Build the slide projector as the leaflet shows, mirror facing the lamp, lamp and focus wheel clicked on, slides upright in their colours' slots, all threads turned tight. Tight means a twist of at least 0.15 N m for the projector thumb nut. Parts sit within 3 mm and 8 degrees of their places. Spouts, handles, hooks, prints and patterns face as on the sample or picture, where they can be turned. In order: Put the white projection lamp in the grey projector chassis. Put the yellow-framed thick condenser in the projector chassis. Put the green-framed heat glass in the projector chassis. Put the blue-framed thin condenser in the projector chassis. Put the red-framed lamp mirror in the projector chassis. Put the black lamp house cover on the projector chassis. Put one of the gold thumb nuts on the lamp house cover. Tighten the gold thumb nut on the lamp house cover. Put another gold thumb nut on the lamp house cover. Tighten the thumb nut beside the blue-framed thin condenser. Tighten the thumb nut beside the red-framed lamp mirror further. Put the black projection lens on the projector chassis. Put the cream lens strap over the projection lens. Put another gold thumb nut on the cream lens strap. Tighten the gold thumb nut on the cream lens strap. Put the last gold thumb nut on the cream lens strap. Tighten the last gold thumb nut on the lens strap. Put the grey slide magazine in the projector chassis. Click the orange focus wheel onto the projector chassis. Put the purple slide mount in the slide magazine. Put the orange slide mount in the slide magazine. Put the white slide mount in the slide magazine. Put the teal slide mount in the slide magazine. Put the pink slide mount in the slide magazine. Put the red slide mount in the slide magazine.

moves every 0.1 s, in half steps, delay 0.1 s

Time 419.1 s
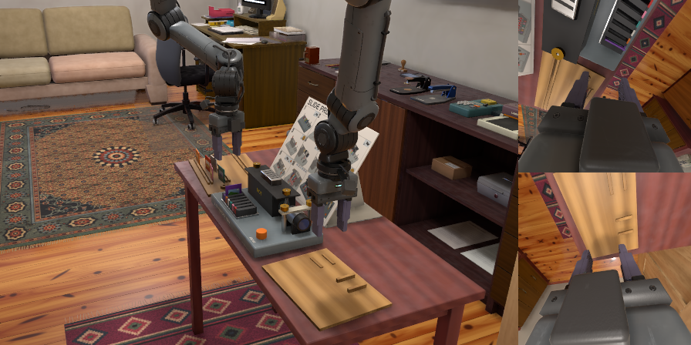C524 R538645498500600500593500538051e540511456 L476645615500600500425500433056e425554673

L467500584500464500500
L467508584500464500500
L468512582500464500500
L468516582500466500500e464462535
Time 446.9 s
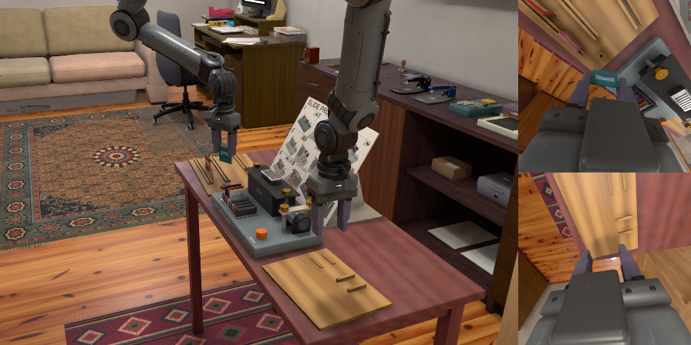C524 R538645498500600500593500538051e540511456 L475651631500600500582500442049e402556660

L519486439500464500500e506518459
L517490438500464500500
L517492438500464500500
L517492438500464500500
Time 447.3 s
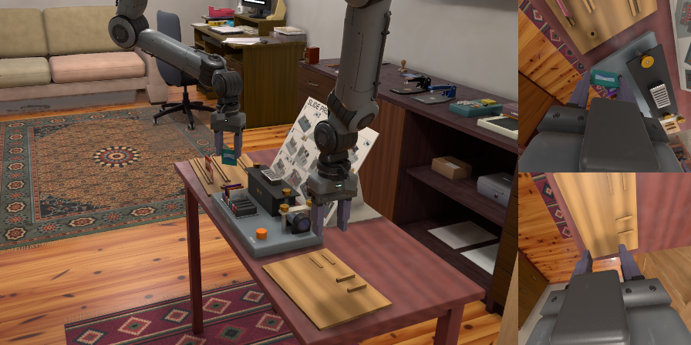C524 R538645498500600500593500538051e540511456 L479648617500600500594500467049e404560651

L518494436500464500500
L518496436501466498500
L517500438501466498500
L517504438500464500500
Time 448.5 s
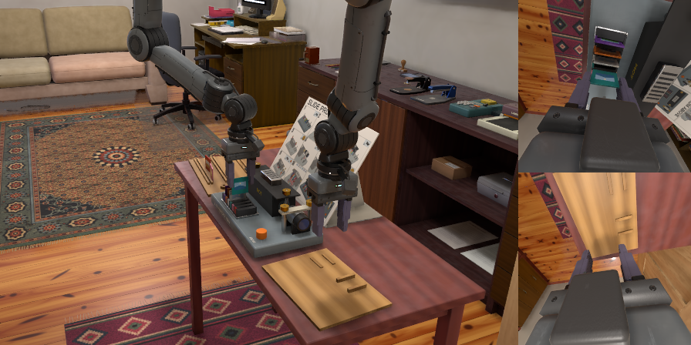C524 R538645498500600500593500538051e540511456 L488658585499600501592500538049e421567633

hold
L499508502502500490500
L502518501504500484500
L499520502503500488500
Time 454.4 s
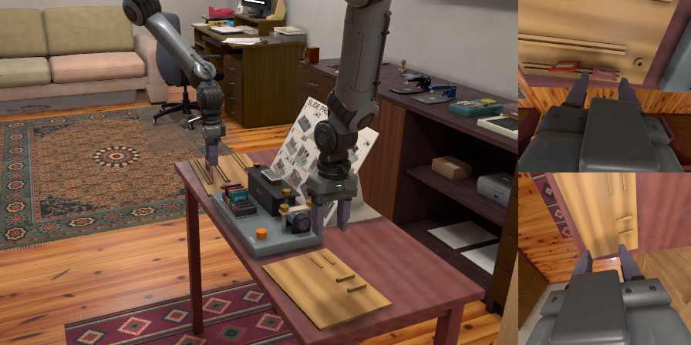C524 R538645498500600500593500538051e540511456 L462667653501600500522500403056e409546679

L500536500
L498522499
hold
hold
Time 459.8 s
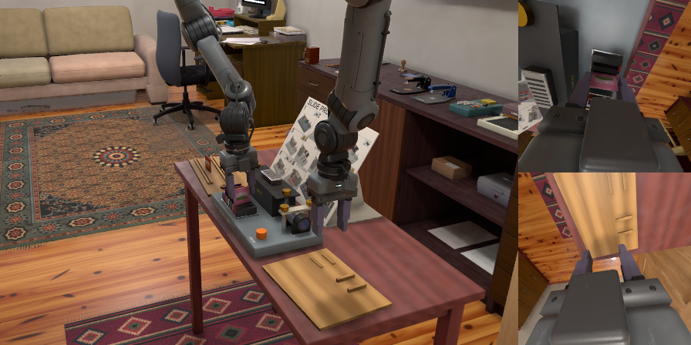C524 R538645498500600500593500538051e540511456 L489662581507600504408508462049e457561648

L503516499496500509500
L502520501495500513500
L501520503496500509500
L502518501498500506500
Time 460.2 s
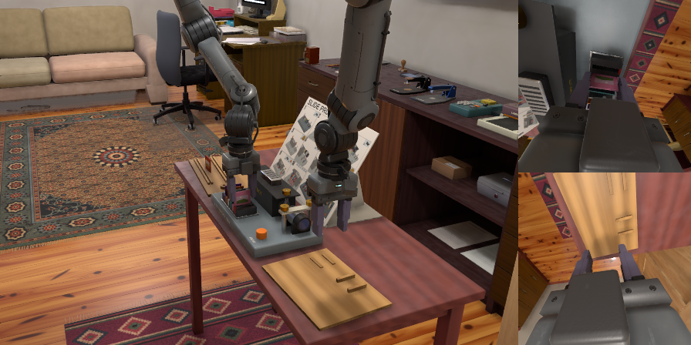C524 R538645498500600500593500538051e540511456 L489665581501600502407502462049e457561645

L502510501
hold
L499502502
hold
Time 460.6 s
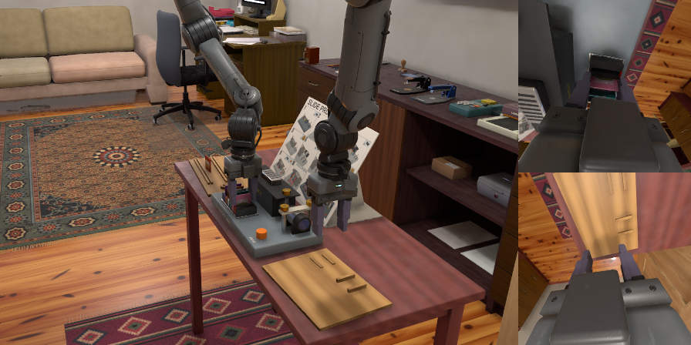C524 R538645498500600500593500538051e540511456 L489668581499600501407499462049e457562644

hold
hold
L499500502500500500507
hold
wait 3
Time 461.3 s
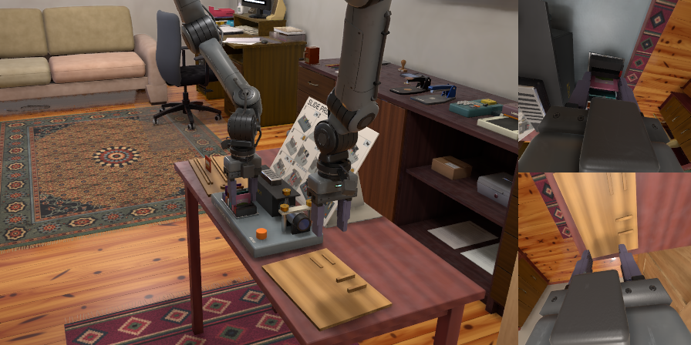C524 R538645498500600500593500538051e540511456 L489668581499600501407500462049e457562644

hold
hold
hold
hold
L500480500
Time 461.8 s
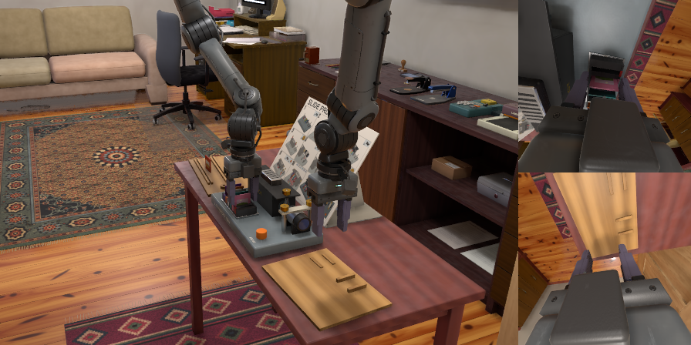C524 R538645498500600500593500538051e540511456 L489668581499600501407499462056e457562644

L500458500e496496520
L497436507500492500500e483498530
L495422517500482500500e463502532
L485426535500472500500e444504535
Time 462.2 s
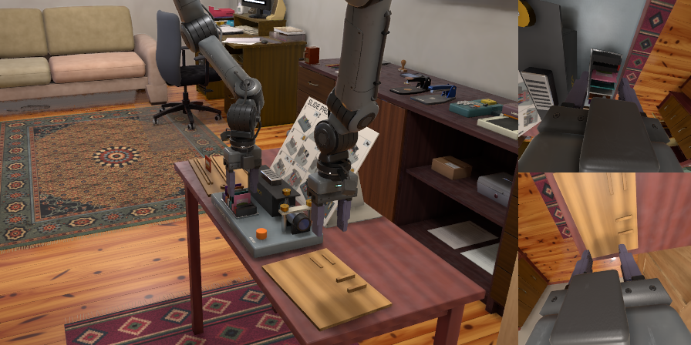C524 R538645498500600500593500538051e540511456 L489659582499600500408500460056e456561648

L481442551500466500500
L477462566500464500500
L474476574500464500500
L470488577500464500500
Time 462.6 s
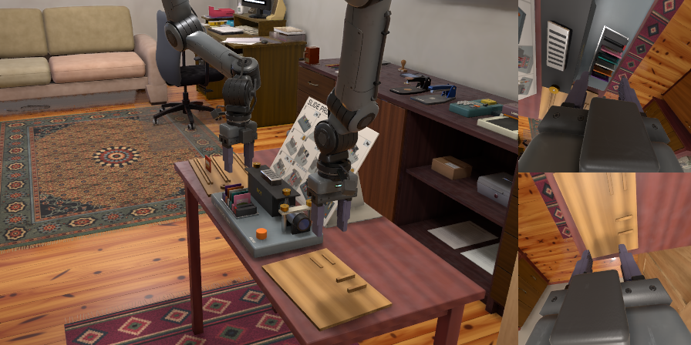C524 R538645498500600500593500538051e540511456 L485645594500600500422500437056e439561660

L470498577502464501500
L472504577499466502500
L473510575500466500500
L472514577500464500500e456468549
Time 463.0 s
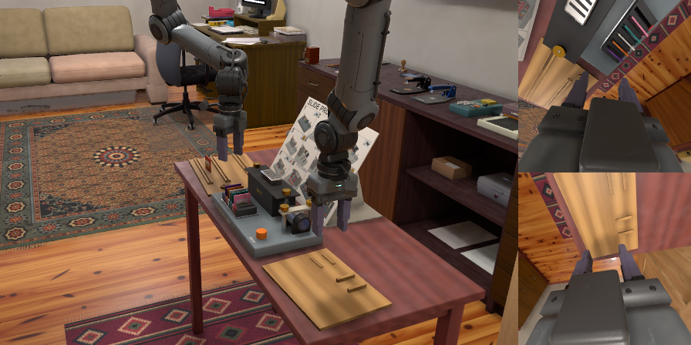C524 R538645498500600500593500538051e540511456 L479645611499600499442499419056e426556670

L472516573500464500500e457468545
L475516576500464500500e458468539
L473520575500466500500
L473522575500466500500
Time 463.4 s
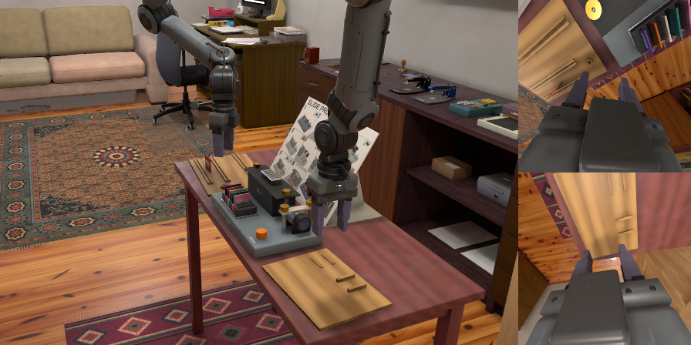C524 R538645498500600500593500538051e540511456 L473648628499600499466499406056e417549679

L472522573500464500500
L472524573501464498500
L474524574501466498500
L474524574500466500500
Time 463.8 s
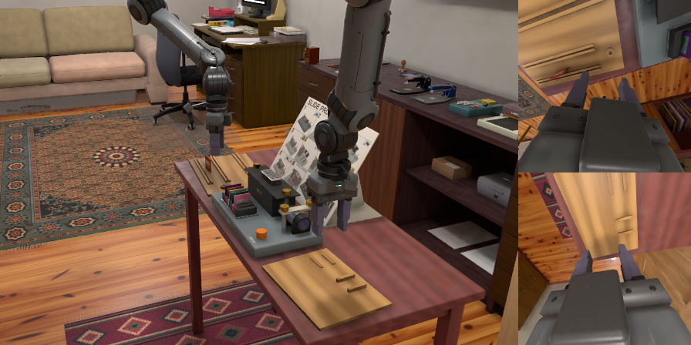C524 R538645498500600500593500538051e540511456 L467653642500600499490499401056e411544682

L476524574500464500500
L474524574500464500500
L474524574500466500500e488484512
L474526569500466500500
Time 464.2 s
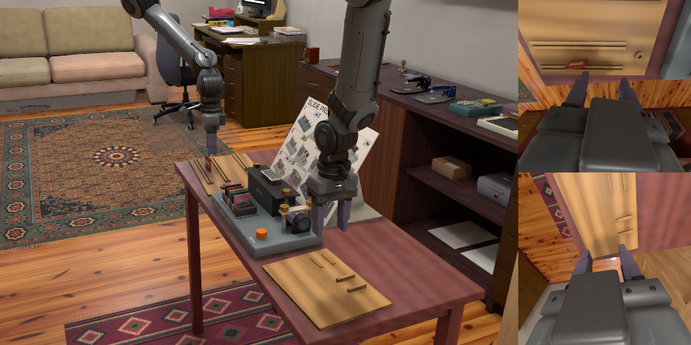C524 R538645498500600500593500538051e540511456 L461659660500600499520499402056e405539685

L478526564500468500500
L482526542500476500500
L491524522500484500500
L500516506
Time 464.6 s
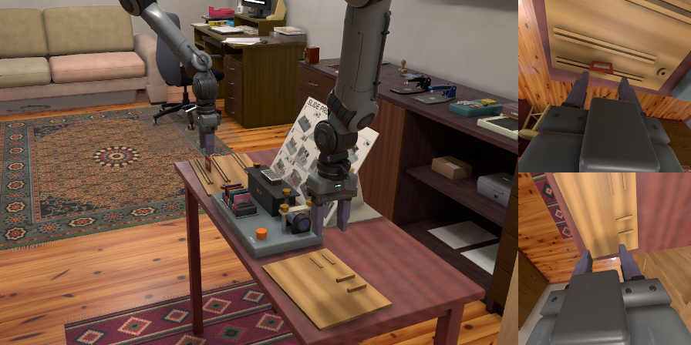C524 R538645498500600500593500538051e540511456 L456665672500600499540499408056e405540685

L501504503
hold
hold
L502520501502498501500
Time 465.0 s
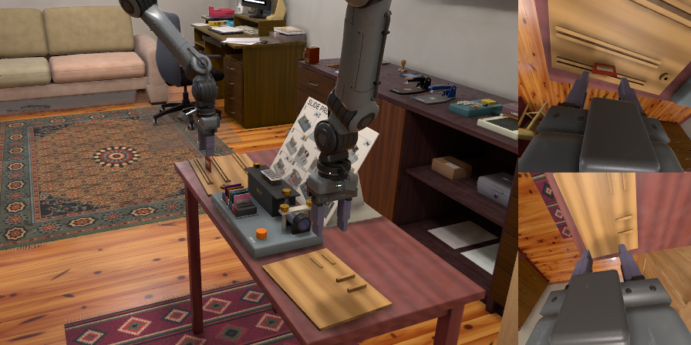C524 R538645498500600500593500538051e540511456 L456666673500600499542499409056e405540685

L502538501
L503542497503500499500
L500536500
L500522500
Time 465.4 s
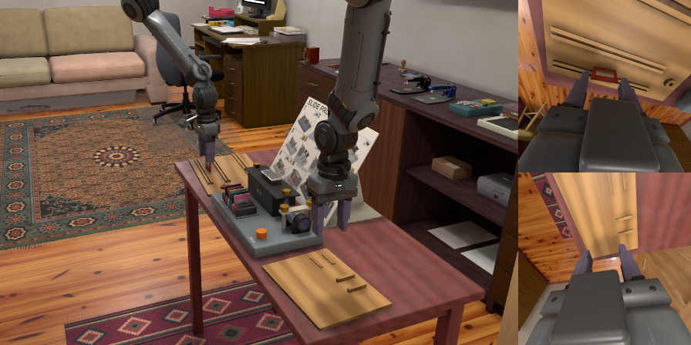C524 R538645498500600500593500538051e540511456 L457672673500600500542500409056e407544681

hold
hold
L497500501500500500497
L498500499
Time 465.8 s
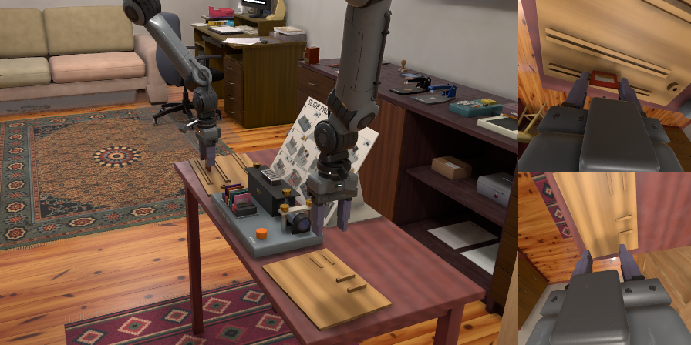C524 R538645498500600500593500538051e540511456 L457675673501600501542501409056e409546680

hold
hold
hold
L500500500500500500497
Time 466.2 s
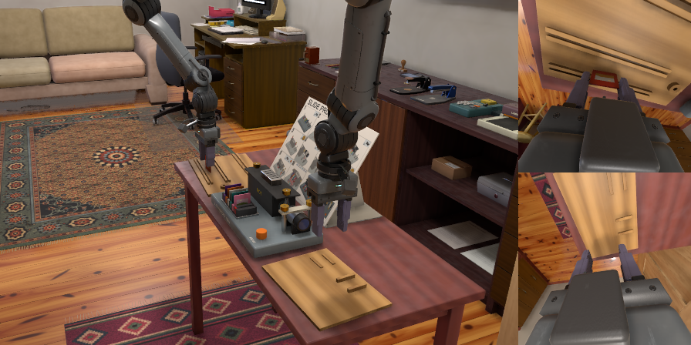C524 R538645498500600500593500538051e540511456 L457675673501600501542501409053e409546680

hold
L500500500500500500497
hold
L500500500500500500497
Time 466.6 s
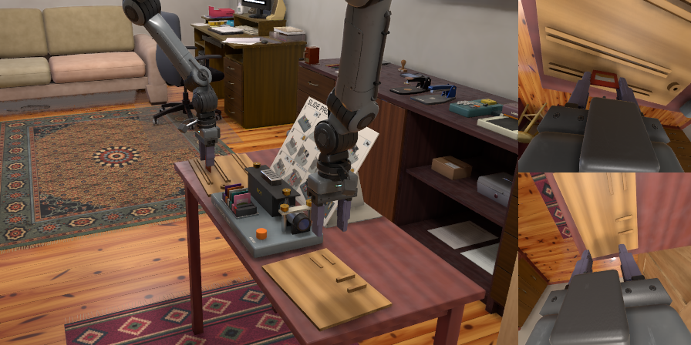C524 R538645498500600500593500538051e540511456 L457675673501600501542501409049e409546680

hold
L500500500500500500497
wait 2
L500478500
L501454498500498500500
L504432491500488500500
L509420473500476500500e473464523
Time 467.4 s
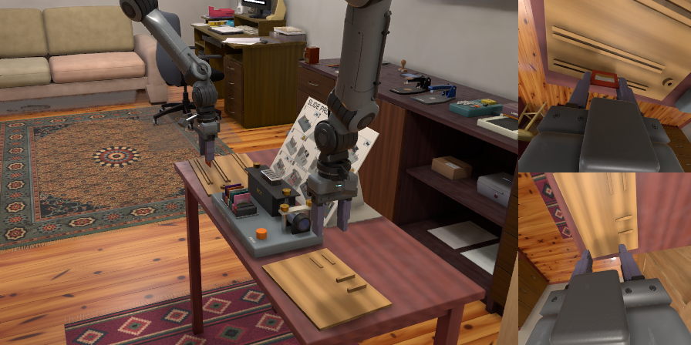C524 R538645498500600500593500538051e540511456 L457668672501600501544501410049e406543682

L515422454500468500500
L523432440500464500500
L526446426497464501500
L530458417498464499500
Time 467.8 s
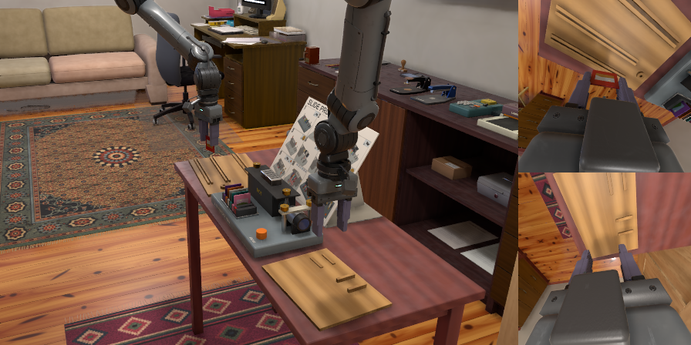C524 R538645498500600500593500538051e540511456 L461651659500600501567500426049e401538684

L532468413500462500500
L533476410500462500500
L533484410500464500500
L533488410500464500500e517548442
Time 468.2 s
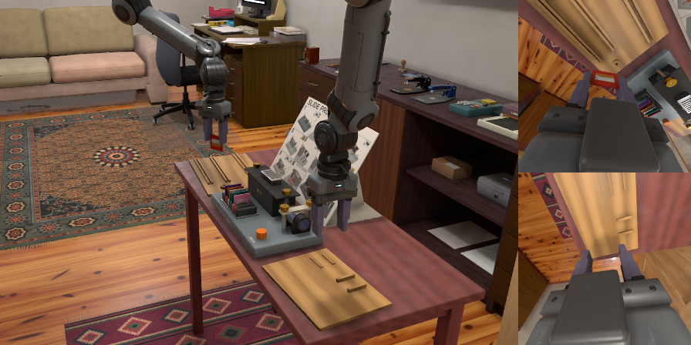C524 R538645498500600500593500538051e540511456 L468645640500600501585500447049e402548674

L533492410500464500500
L534494408500464500500
L532498407500462500500
L534500408500462500500
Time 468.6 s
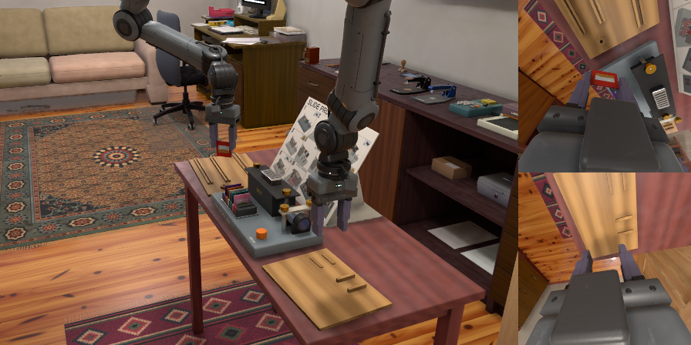C524 R538645498500600500593500538051e540511456 L476644620500600501596500473049e405557659

L533500410500464500500e534530449
L533500410500464500500e539524458
L534504412501464498500e536522454
L531508409500464500500
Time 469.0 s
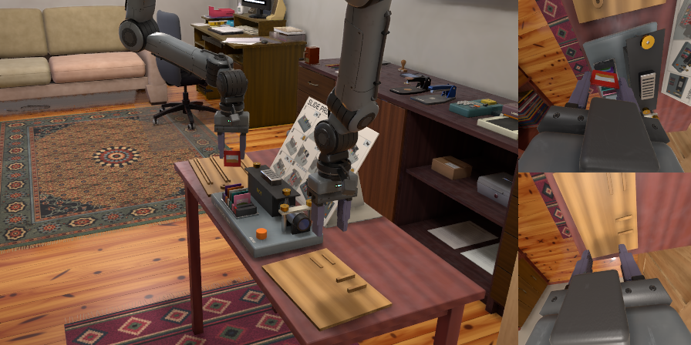C524 R538645498500600500593500538051e540511456 L482644602500600501600500498049e411562650

L530514411500464500500
L533520414501464498500e547514448
L529536425501466498500e541512443
L518550440498470499500e535508443
